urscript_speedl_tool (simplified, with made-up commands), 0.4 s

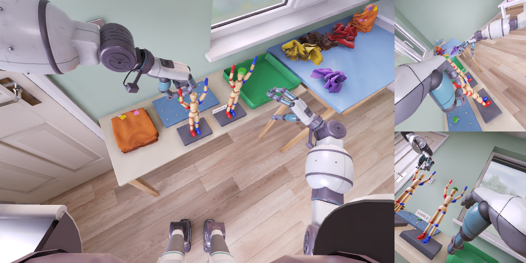R 357 618 470, -66 50 56, -38 -87 33, 119, tips 21 -14 152, 30 130 154, 6 130 154. L -58 461 400, 10 99 7, -94 11 -33, 0, tips 24 -43 133, 28 -69 135, 9 -54 85. Base. Camera 1511, 0 88 47, 100 0 0

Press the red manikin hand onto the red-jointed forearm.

right: speedl(in_tool([0.000, 0.000, 0.000, 0.00, 0.00, 0.00]), a=5)
right: rq_move(0)
right: set_thumb([0.000, 0.000, 0.000])
right: set_index([0.000, 0.000, 0.000])
right: set_middle([0.000, 0.000, 0.000])
left: speedl(in_tool([0.003, 0.010, 0.007, 0.00, 0.00, 0.00]), a=5)
left: rq_move(255)
left: set_thumb([0.000, 0.000, 0.000])
left: set_index([0.000, 0.000, 0.000])
left: set_middle([0.000, 0.000, -0.010])
set_base([0.000, 0.000, 0.000])
